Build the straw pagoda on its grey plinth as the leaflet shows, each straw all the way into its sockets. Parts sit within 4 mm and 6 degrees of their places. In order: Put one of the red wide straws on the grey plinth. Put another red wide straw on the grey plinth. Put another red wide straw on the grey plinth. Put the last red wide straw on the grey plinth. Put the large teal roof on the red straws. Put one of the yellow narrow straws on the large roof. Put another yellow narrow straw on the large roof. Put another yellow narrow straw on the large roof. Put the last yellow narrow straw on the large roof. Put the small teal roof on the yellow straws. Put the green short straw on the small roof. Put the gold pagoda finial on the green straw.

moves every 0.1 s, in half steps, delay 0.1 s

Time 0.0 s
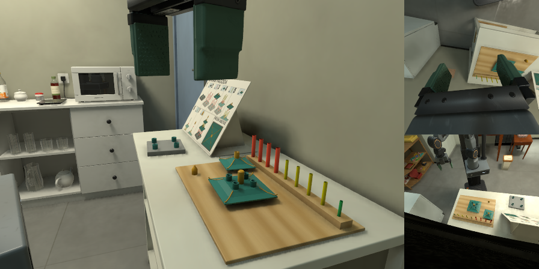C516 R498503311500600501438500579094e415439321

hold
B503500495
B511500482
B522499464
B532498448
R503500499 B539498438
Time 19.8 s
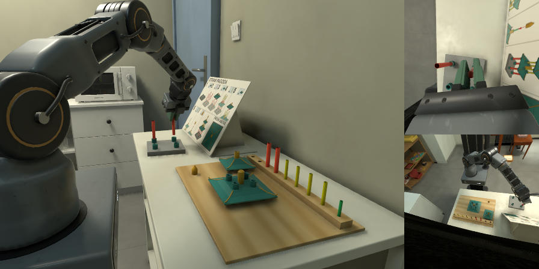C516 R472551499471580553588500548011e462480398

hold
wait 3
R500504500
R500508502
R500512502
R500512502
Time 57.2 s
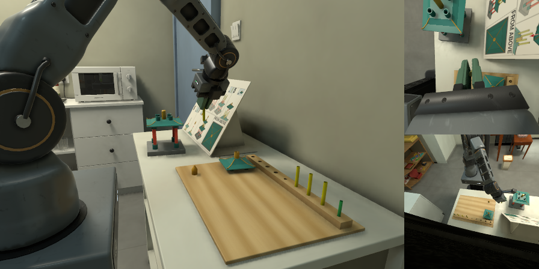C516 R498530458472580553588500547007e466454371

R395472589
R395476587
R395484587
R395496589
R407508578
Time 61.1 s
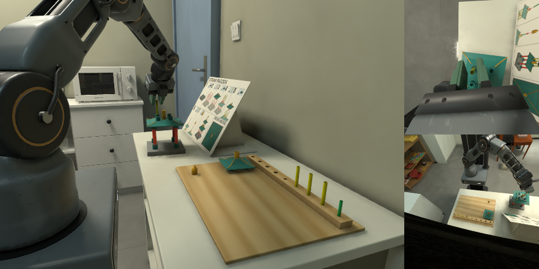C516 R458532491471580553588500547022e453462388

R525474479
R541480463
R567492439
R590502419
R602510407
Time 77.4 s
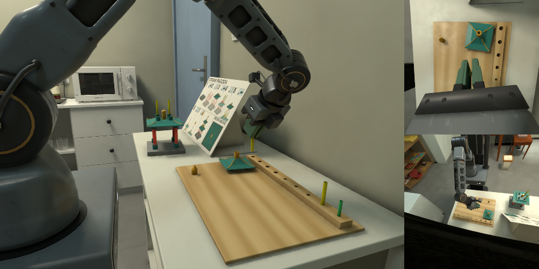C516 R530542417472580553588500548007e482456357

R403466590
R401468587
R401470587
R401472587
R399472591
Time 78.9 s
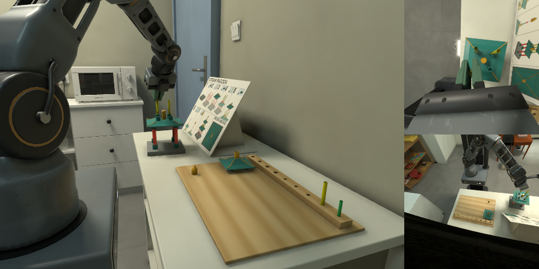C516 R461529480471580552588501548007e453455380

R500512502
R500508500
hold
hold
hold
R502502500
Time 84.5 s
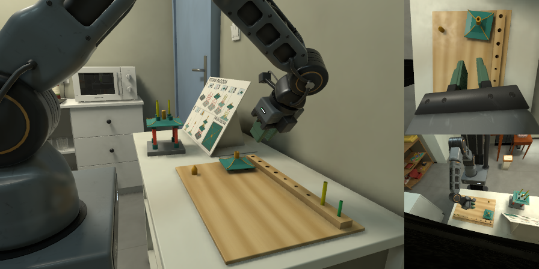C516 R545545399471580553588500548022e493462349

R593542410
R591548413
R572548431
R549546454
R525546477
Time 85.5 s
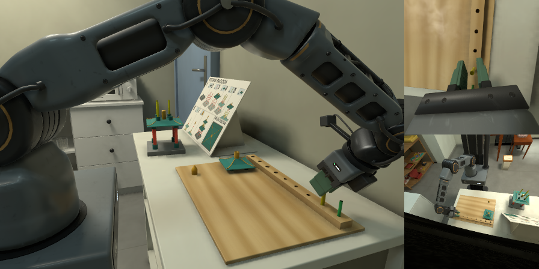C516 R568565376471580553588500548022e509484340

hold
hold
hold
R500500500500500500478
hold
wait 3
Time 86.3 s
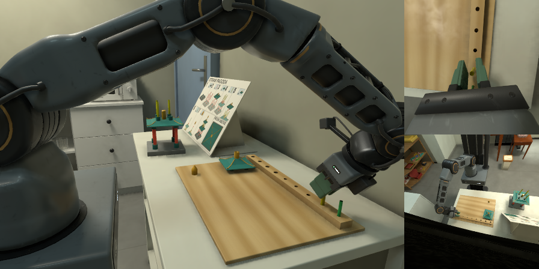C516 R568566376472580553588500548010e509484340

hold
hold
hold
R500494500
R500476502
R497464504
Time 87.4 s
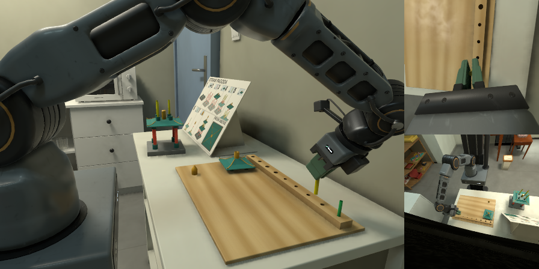C516 R562554383472580553588500548007e502472344

R412454597
R410458599
R410462599
R410464601
R410464601
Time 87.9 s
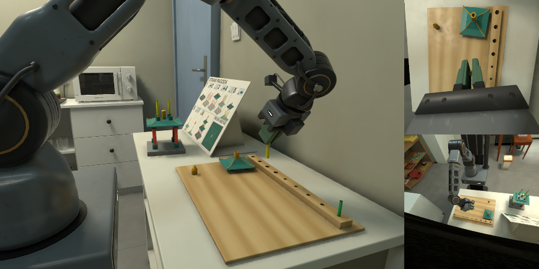C516 R539543408472580553588500548007e486458354

R410466599
R407468602
R407470602
R409470603
R410472601
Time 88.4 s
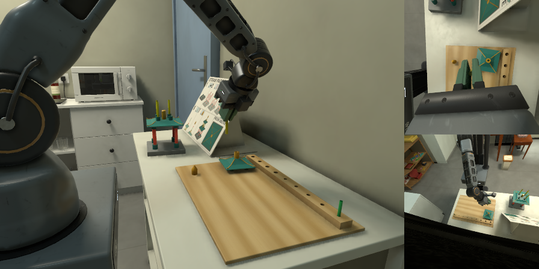C516 R515535435471580552588500548007e472452362

R409474603
R410478601
R410478601
R409482603
R409486603
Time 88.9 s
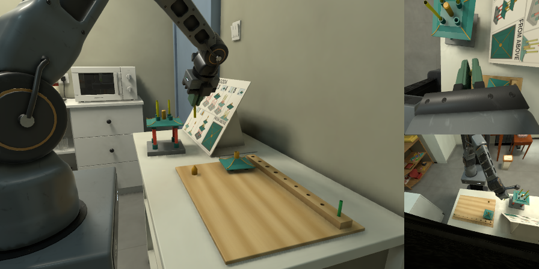C516 R491528461471580552588501548007e463453372

R409496603
R421506588
R452516554
R481518524
R497514508
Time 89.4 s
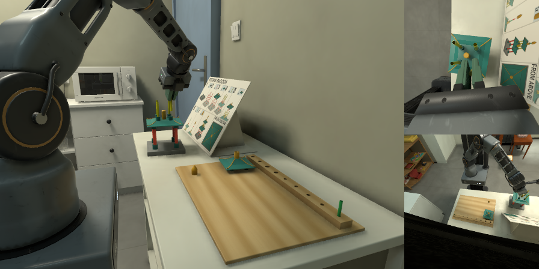C516 R472529482471580552588501548007e458459382

R500512502
R502508500
R502506498
R502502500
hold
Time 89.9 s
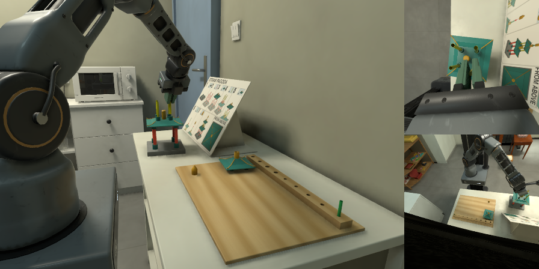C516 R472532482471580553588500548007e459460383

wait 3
R500502500
R500506500
R500510500
R500512500
R500514500
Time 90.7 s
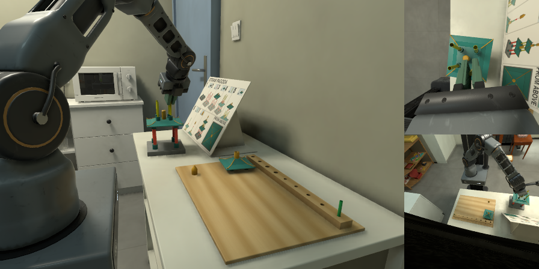C516 R472533483471580553588500548007e459460384

R500516500
R500518498
R500520498
R500512500
hold
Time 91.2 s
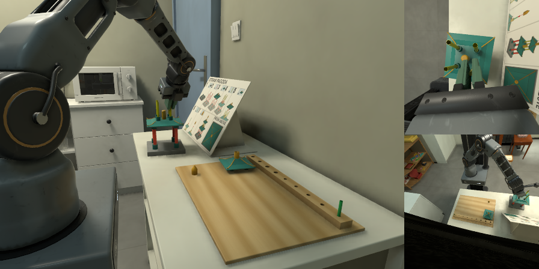C516 R472537482471580553588500548007e459462385

R500504500
hold
hold
R500500500
hold
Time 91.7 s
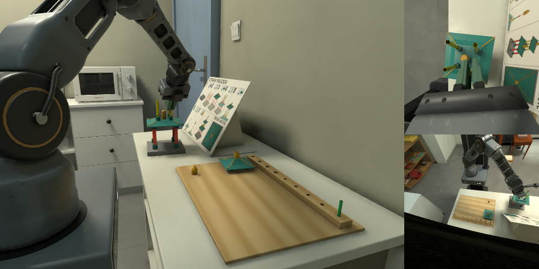C516 R472537482471580553588500548007e459462385

hold
hold
R500500500500500500525
hold
hold
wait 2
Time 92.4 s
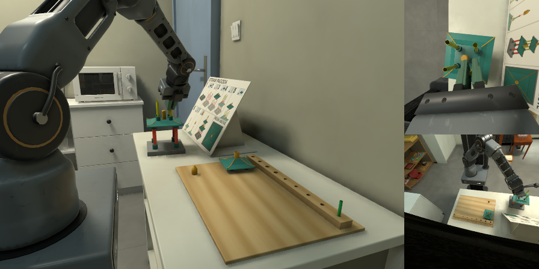C516 R472537482471580553588500548014e459462385

hold
hold
hold
R500498500
R500484500
R500468500
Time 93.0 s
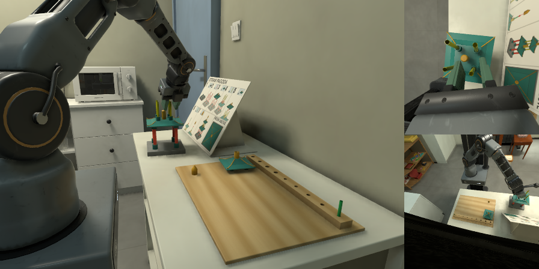C516 R472537483471580553588501548032e459461385

R503458496
R509458491
R525468479
R543482466500502500500
R563496450
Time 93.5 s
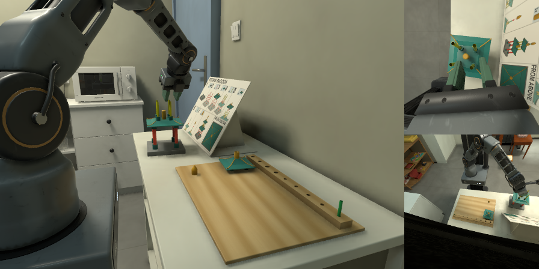C516 R475528480471580553588500548032e460457380

R579508436
R586518431
R589526427500502500500
R584530431
R586534431
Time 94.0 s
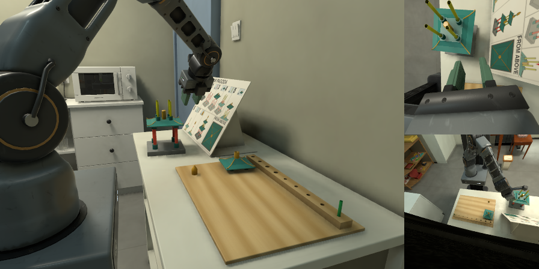C516 R496532463472580554589500546032e468456373

R586536431
R584540431498502500500
R582542432
R579546436
R577554438
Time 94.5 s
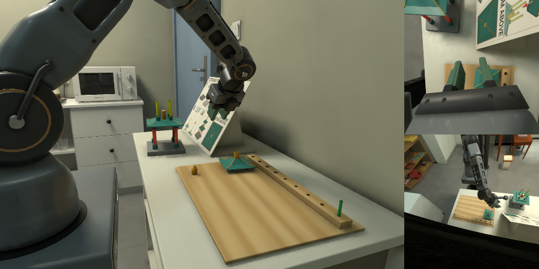C516 R518542445473580554589500545032e480460368

R570560443500502500500
R550554460
R527544477
R509528491
R502516498
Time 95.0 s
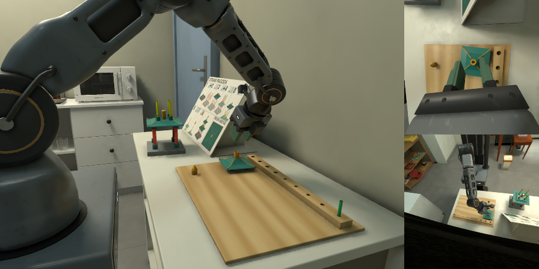C516 R532555434473580554590500545032e489467367

R500508500
hold
hold
hold
R495508507
R492520515
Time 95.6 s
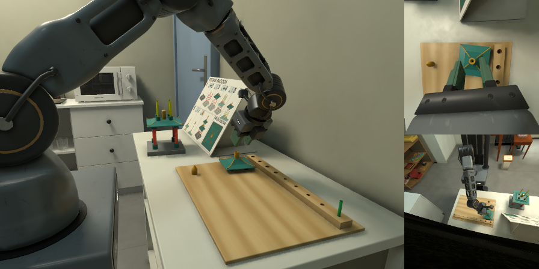C516 R532556434473580554590500544032e489468368

R487536522
R487544524
R490540517
R495528507
R498518500
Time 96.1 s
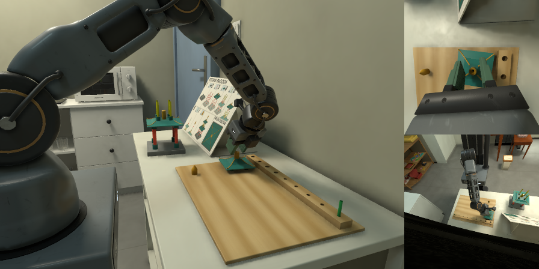C516 R529565439473580554590500544032e490473372

R500512500
R500506500
hold
R500500500
hold
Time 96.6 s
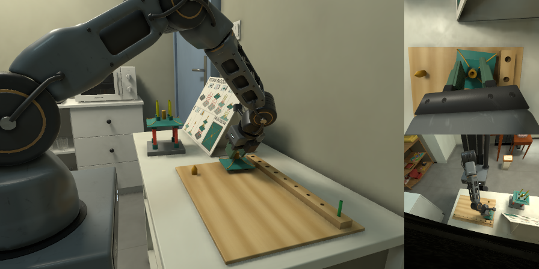C516 R529568439473580554590500544032e491474372

hold
hold
R500500500500500500468
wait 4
R500500498
hold
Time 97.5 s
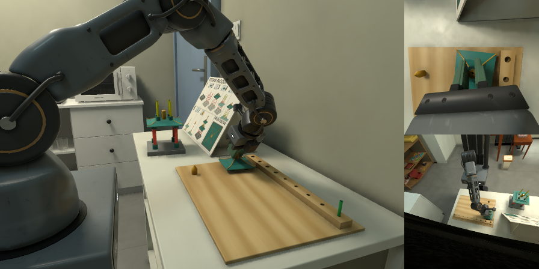C516 R529568439473580554590500544014e491474372

hold
R500490500
R500472502
R493446507
R482424514500498500500
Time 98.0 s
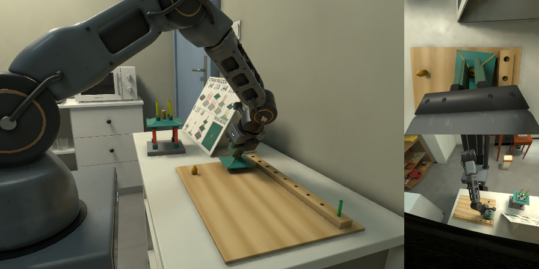C516 R529564439473580554590500544014e489471371

R466412524
R455410534
R443414545
R435420550
R428426553
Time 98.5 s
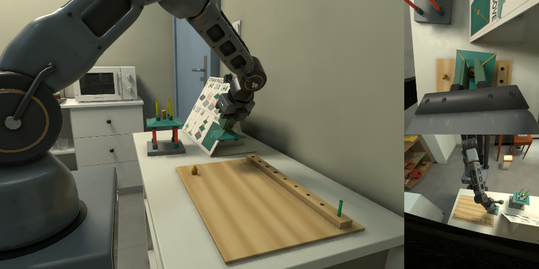C516 R518542448473580554589500545014e477459370

R426430556500498500500
R423436558
R423440558
R419442560
R419446562
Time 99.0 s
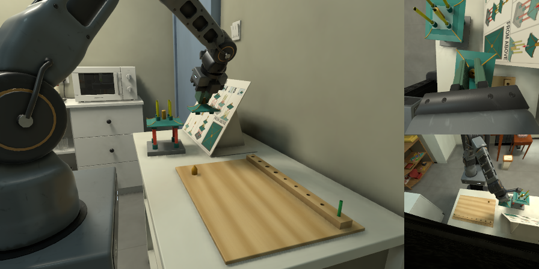C516 R498525462473580553589500546014e465454372

R417452563502498500500
R414456565
R412464565
R412474567
R423492558
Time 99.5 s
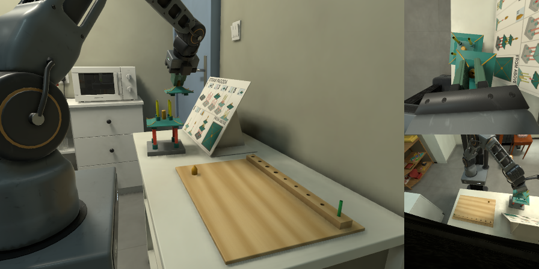C516 R476513479472580553588500547014e457455378

R444510543
R468522524
R485528510
R494526503
R500520500
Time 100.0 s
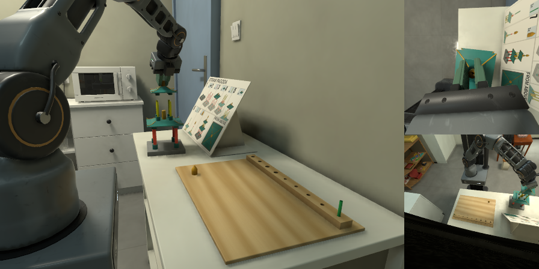C516 R465517487472580553588500547014e454458383

R502512500
hold
hold
hold
R500502500
R500508500
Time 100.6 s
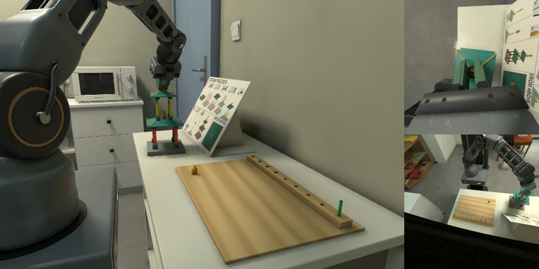C516 R465519488472580553588500547014e455458383

R498512500
R500512498
R500512498
R500512500
R500514500
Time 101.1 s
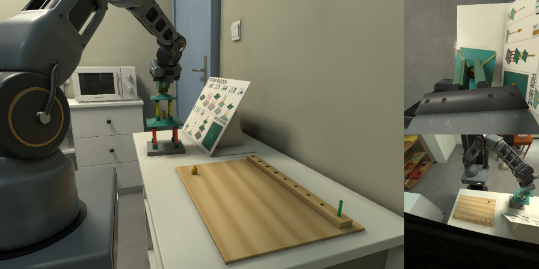C516 R465523487472580553588500547014e455459384

R500514500
hold
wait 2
R500504500500500500513
hold
hold
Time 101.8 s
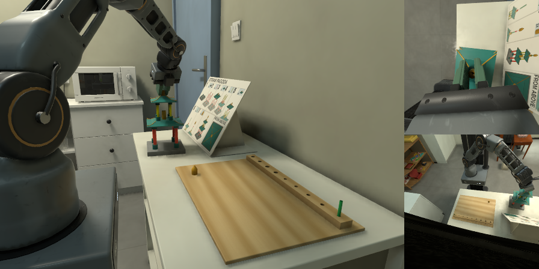C516 R465524488472580554589500547014e455459384

hold
hold
hold
R500498500
R500484498
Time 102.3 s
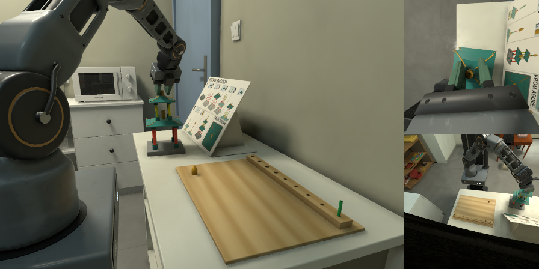C516 R465524488472580553589500547027e455459384

R502472498
R505472495
R512482487
R526488469
R545492450
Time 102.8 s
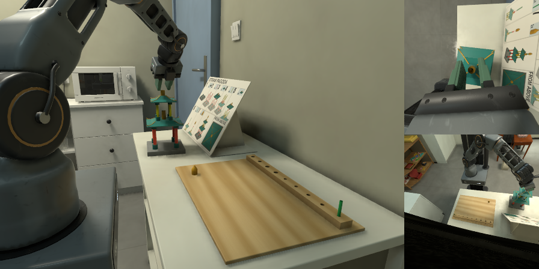C516 R467519484472580553589500547027e455457381

R567502424
R581512408
R586520401
R586524401
R586528401
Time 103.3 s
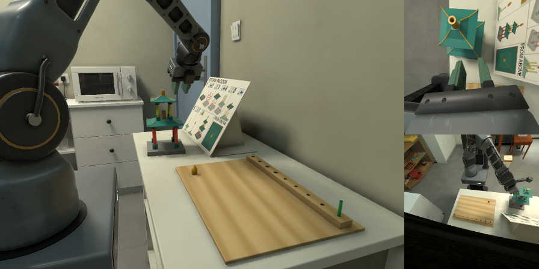C516 R487522461472579554589500546027e461450368

R586528401
R586530401
R586532401
R586534403498498500500
R586534403
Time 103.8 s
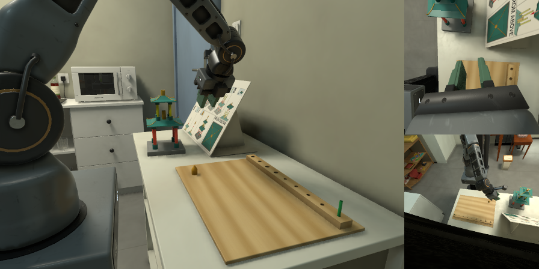C516 R510530436472579554588500547027e469449360

R586536401
R584536402
R586538405
R586538405
R586538403
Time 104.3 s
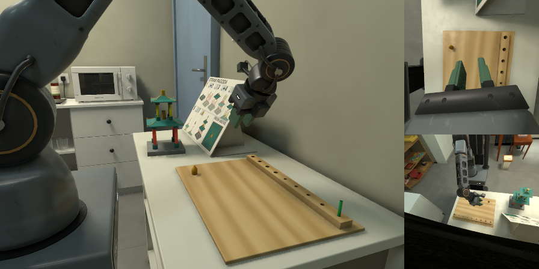C516 R532539410472580554588500547027e482454353

R586540403
R584542404
R584544404
R584544404
R583546406
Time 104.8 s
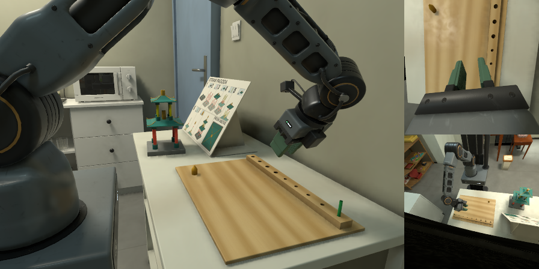C516 R554550385472580554588500547027e497466344

R583552406
R574554417
R557552435
R538550457
R519544480498500500500
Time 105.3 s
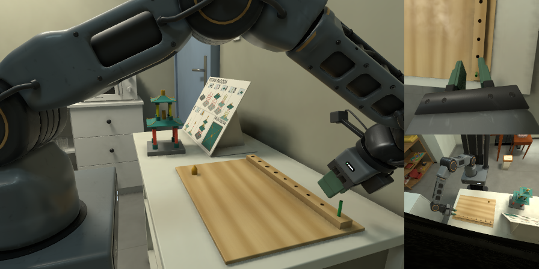C516 R571563365472580553588500547027e510484335

R505536495
R500528500
R500518500
hold
hold
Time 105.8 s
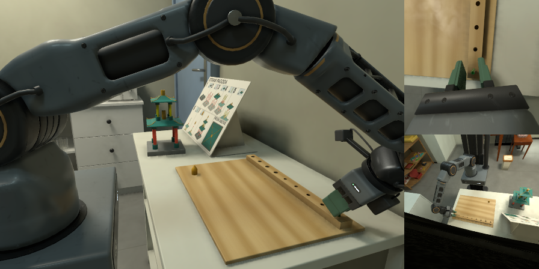C516 R571569365472580553588500547027e512489335

hold
hold
hold
R500500500500500500473
hold
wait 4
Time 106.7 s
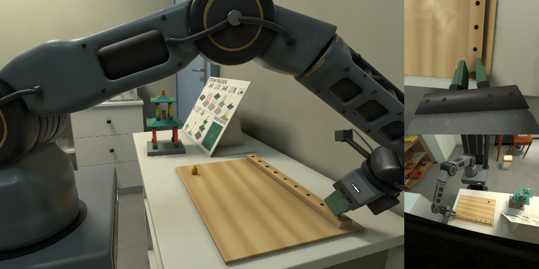C516 R571569365472580553588500547009e512489335

hold
hold
R500494500
R500478500
R498464502
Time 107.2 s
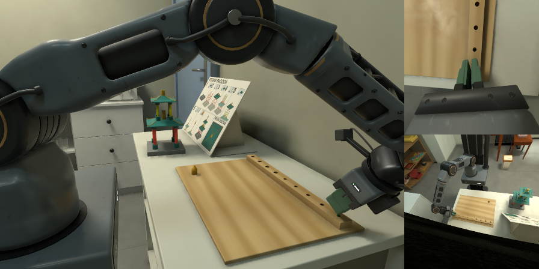C516 R572568365472580553588500547005e511488335

R493462507
R481462522
R459450549
R435438576
R423436588
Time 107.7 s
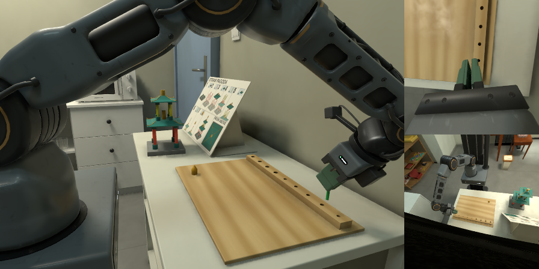C516 R563555374472580553588500547005e504474339

R419440592
R419444592
R416446596
R416450598
R416450598
